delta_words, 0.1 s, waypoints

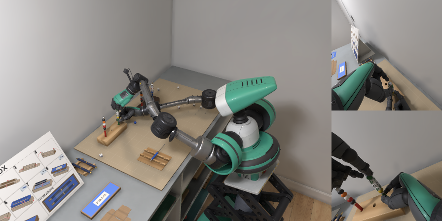R -261 1018 1317, -71 37 -60, -65 -1 76, 0, tips 16 37 124, 16 56 126, 6 45 63, -10 43 56, -22 42 51. L -263 921 1310, -26 92 30, 74 -1 67, 9, tips 15 -30 124, 16 -64 125, 7 -44 67, -10 -41 60, -22 -40 54. Base. Camera 1092, 0 58 81, 100 -1 0

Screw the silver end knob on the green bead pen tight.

R near 1 tipright 1t501518494i504482493m500500500r500499500l500500500 L down 2 tipnear 1 ccw 10 open 1t500500500i500501500m499500505r500501503l500501504 B500500499
